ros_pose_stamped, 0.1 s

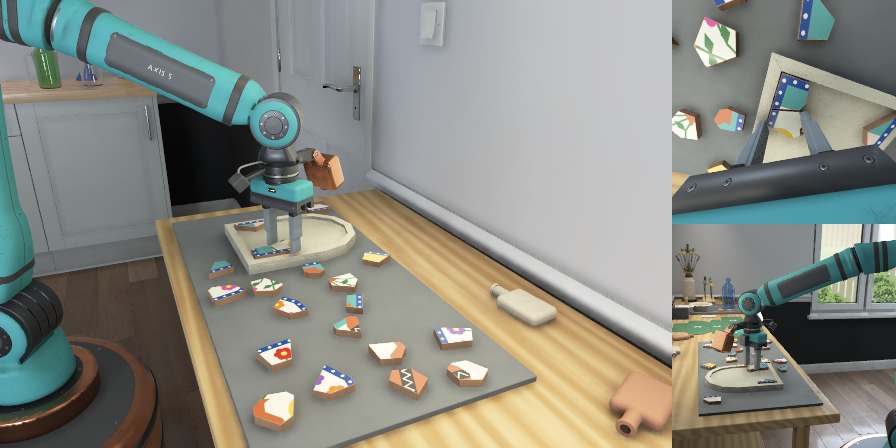R 412 -435 824, 0 0 -100, -11 99 0, 45. Camera -158 -1074 1204, 69 62 -38, 67 -75 0
pose: {position: {x: 0.4115, y: -0.4353, z: 0.8235}, orientation: {x: -0.053, y: 0.999, z: 0.001, w: 0.001}}
gripper: {position: 0.0454}

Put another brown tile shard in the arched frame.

pose: {position: {x: 0.4111, y: -0.4345, z: 0.8231}, orientation: {x: -0.053, y: 0.999, z: 0.001, w: 0.001}}
gripper: {position: 0.0604}
